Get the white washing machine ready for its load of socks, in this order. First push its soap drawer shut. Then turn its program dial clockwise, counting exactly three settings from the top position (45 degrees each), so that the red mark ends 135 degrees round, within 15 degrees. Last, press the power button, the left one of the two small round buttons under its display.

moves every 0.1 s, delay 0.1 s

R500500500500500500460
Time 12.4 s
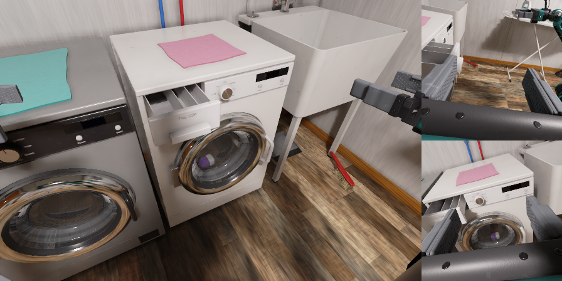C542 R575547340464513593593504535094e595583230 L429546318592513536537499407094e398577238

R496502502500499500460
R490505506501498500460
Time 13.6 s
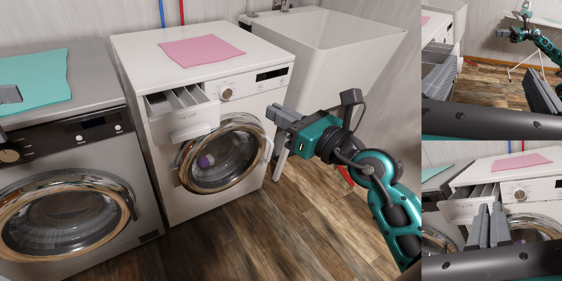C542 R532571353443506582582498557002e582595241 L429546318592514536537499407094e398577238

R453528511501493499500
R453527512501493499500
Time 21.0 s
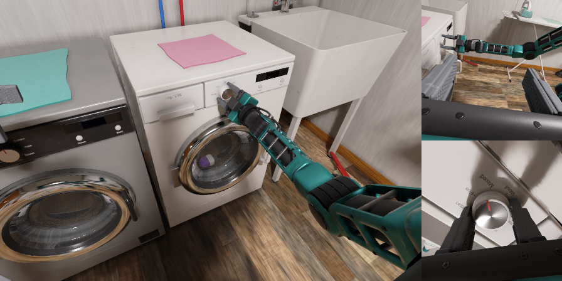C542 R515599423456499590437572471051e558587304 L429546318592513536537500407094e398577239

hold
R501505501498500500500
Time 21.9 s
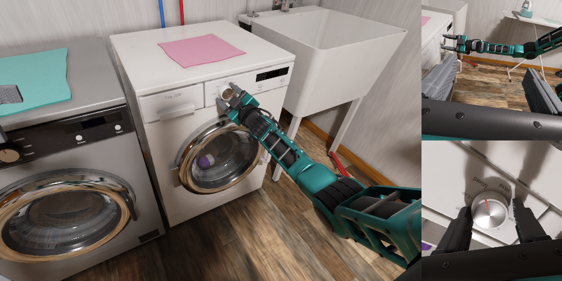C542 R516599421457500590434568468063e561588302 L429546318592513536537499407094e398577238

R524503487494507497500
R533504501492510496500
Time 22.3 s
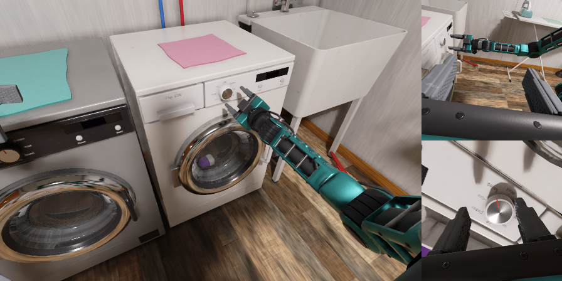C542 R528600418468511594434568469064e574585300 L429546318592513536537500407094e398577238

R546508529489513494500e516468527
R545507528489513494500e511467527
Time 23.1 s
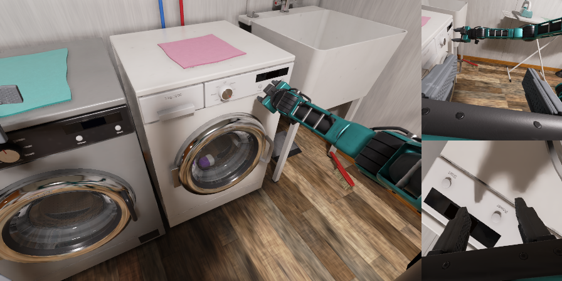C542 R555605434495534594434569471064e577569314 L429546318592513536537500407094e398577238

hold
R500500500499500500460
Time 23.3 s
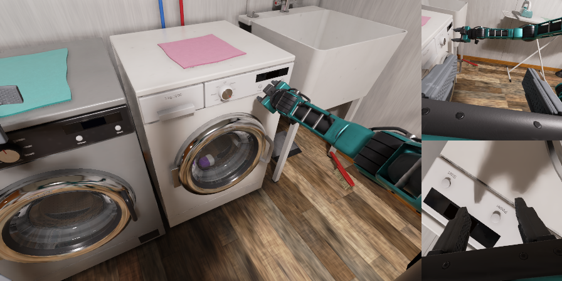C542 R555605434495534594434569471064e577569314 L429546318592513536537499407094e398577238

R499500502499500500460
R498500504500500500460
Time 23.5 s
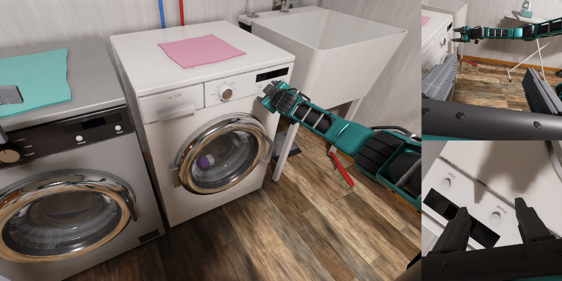C542 R555605435495535594434569471063e577569314 L429546318592513536537499407094e398577238

R496500505500500500460
R497500505500500500460
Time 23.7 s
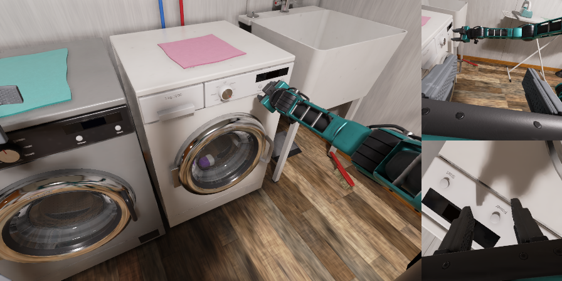C542 R554605436495535594434569471045e575569315 L429546318592513536537499407094e398577238

R497500504500500500460
R497500504500500500464
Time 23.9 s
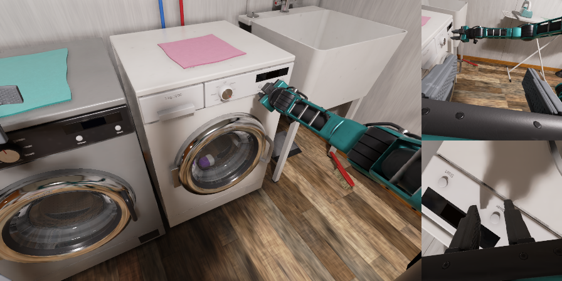C542 R554605437495535594434569471027e574568316 L429546318592513536537499407094e398577238

R497500505
R497500505
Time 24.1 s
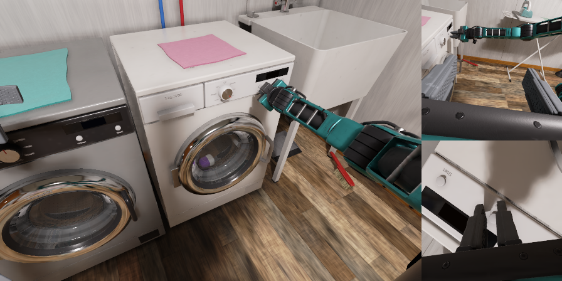C542 R553605437495535594434569471013e573568316 L429546318592513536537499407094e398577238

R497499505
R498500505
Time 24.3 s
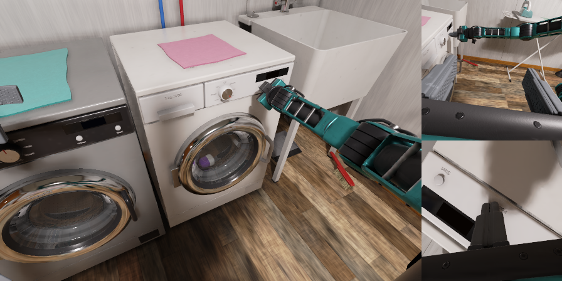C542 R553605439495535594434569471000e571567318 L429546318592513536537499407094e398577238

R498500505
R497500506
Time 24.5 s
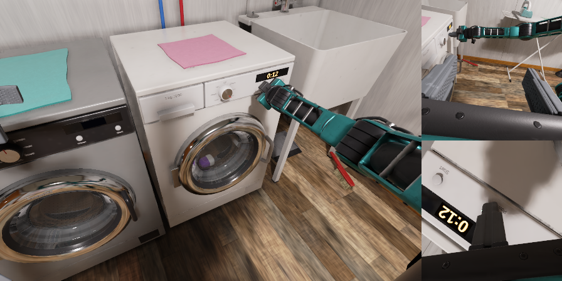C542 R552605439495535593434569471000e570567319 L429546318592513536537500407094e398577239

R500500500
hold
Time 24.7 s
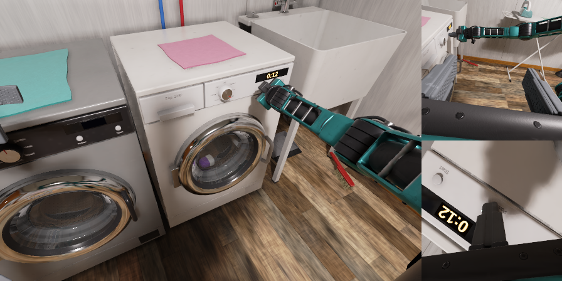C542 R552605439495535594434569471000e570567318 L429546318592513536537499407094e398577238

hold
hold
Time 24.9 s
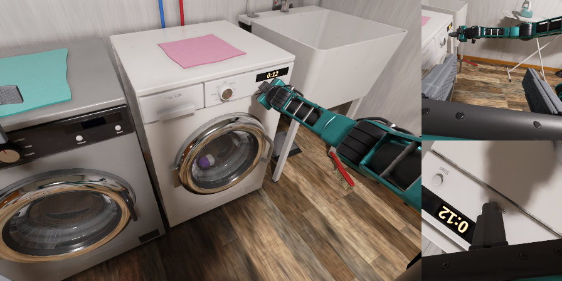C542 R552605439495535593434569471000e570567318 L429546318592513536537499407094e398577238

hold
hold
R507500488
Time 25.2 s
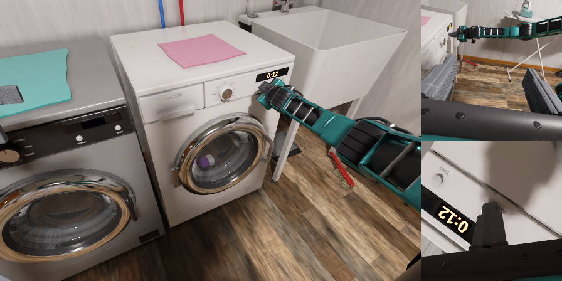C542 R552605439495535593434569471000e570567318 L429546318592513536537499407094e398577238

R512500477
R510500482
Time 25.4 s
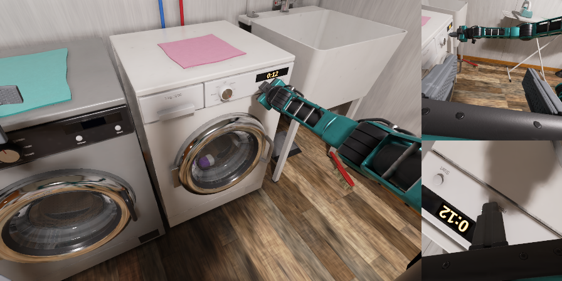C542 R554605435495535594434569471000e578569314 L429546318592513536537499407094e398577238

hold
hold
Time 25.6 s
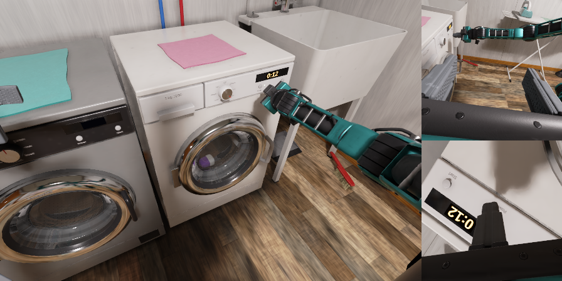C542 R555605433495535594434569471000e579570312 L429546318592513536537500407094e398577238

hold
hold
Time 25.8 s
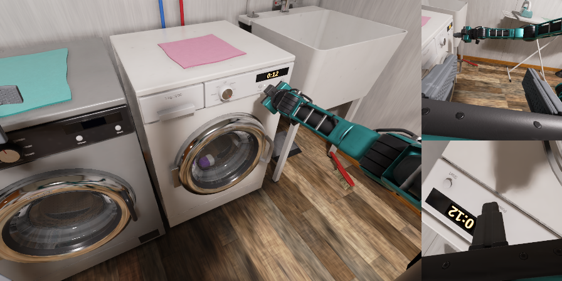C542 R556605433495535594434569471000e579570313 L429546318592513536537499407094e398577238

hold
R502498493500500500540
R504495485500500500540
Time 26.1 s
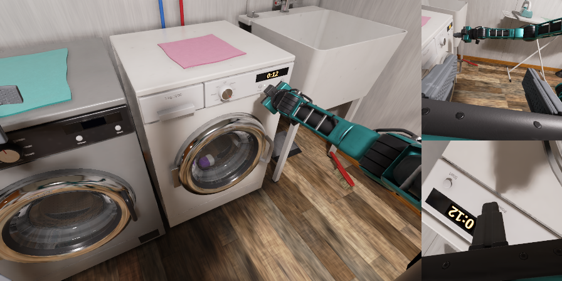C542 R556605433495535594434569471000e579570312 L429546318592513536537499407094e398577238

R507492477500500500540
R509490471500500500540
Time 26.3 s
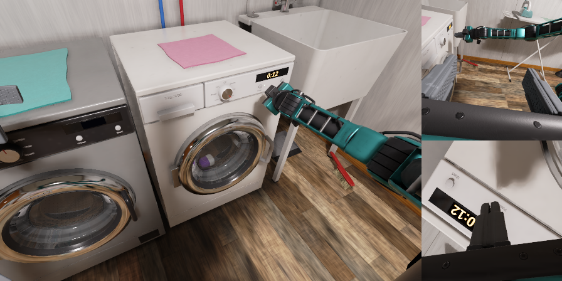C542 R556604429495535594434569471006e583570310 L429546318592513536537499407094e398577238

R510488468500500500540
R509488468501500500540
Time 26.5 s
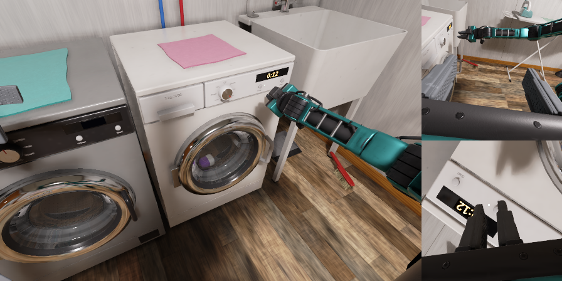C542 R559601421495535594434569471028e594569303 L429546318592513536537499407094e398577238

R509488468501500500540
R509489469500500500540
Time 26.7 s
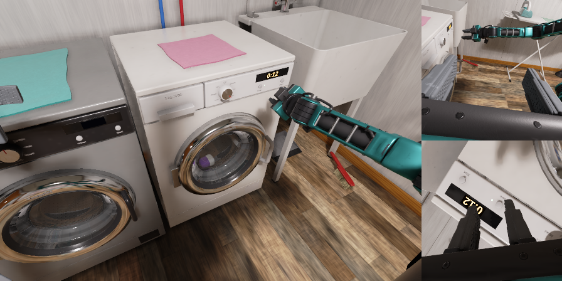C542 R561599414495534594434569471046e600567298 L429546318592513536536499407094e398577238

R507490475500499500540
R504493483500500500534
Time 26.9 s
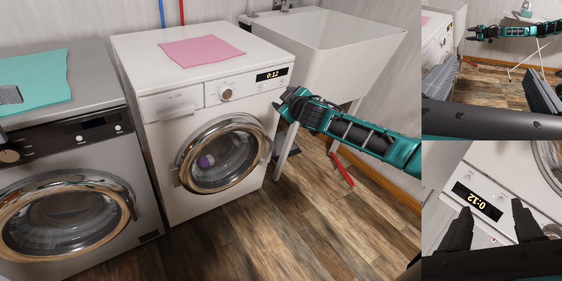C542 R562596407495535594434569471064e605564294 L429546318592513536536499407094e398577238

R502497492
hold
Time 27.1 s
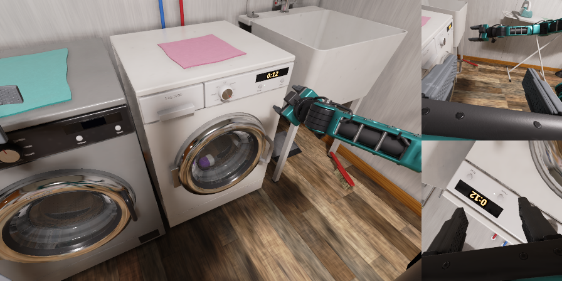C542 R563595405495534594434569471078e606563293 L429546318592513536536499407094e398577238

hold
R500500500
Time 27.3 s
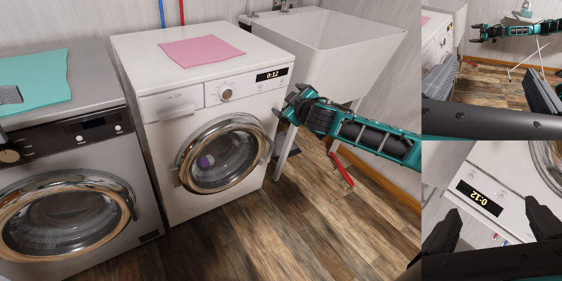C542 R563595404495535594434569471094e607562293 L429546318592513536537499407094e398577238

hold
hold
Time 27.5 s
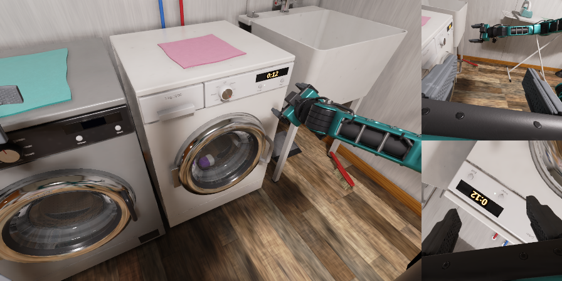C542 R563595404495535594434569471094e607562293 L429546318592513536537499407094e398577238

hold
hold
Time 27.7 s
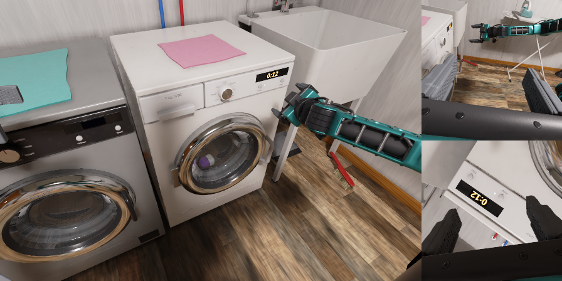C542 R563595404495535594434569471094e607562293 L429546318592513536537499407094e398577238

hold
hold
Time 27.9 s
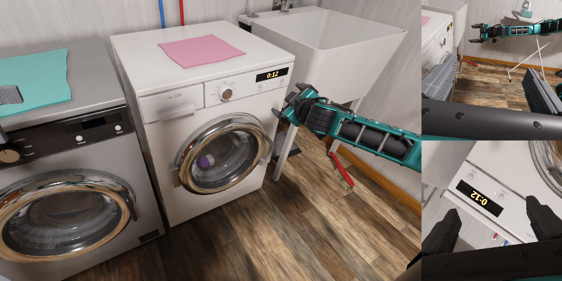C542 R563595404495535594434569471094e607562293 L429546318592513536537499407094e398577238

hold
hold
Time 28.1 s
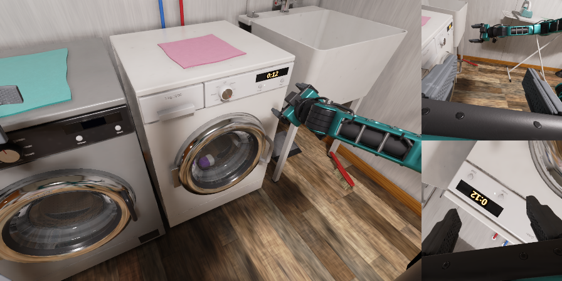C542 R563595404495535594434569471094e607562293 L429546318592513536537499407094e398577238

done
